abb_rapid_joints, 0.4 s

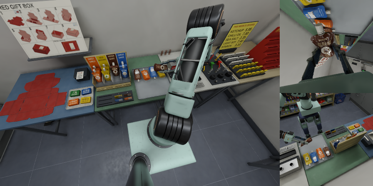R joints 29 54 -25 96 -108 -90 -8, 493 -167 205, 40 78 -49, -87 15 -48, 51. Torso joints 438. Base. Camera -15 121 757, 49 -10 -87, -20 -98 0
MoveAbsJ [29.2,53.9,-25.2,96.1,-108.2,-90.0,-7.8], vmax, fine, tool0;
g_MoveTo 50.6;
Set_torso [437.6];
Set_base [0.0,0.0,0.0];

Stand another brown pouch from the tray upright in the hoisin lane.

MoveAbsJ [33.3,54.2,-21.8,102.1,-101.6,-89.5,-21.7], vmax, fine, tool0;
g_MoveTo 50.1;
Set_base [0.0,0.1,0.0];
